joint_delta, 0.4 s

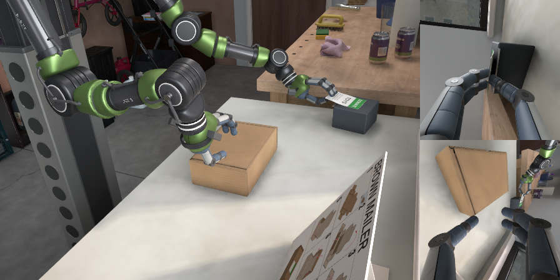R joints 9 16 92 13 -107 -85, 578 -168 176, 14 78 -62, 11 61 79, 40, tips 0 -29 145, 12 28 147, -12 28 146. L joints 24 24 47 42 -42 -64, 748 372 88, 96 -25 -9, -9 3 -100, 0, tips 0 5 144, 12 -7 146, -12 -9 146. Torso joints 711. Base. Camera 884 -858 607, -39 78 -49, 91 40 -8

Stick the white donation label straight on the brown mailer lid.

R500501498500501500499t500500500i500500501m500499500 L514434699431388598501t500490495i500509496m500508496 B500500500
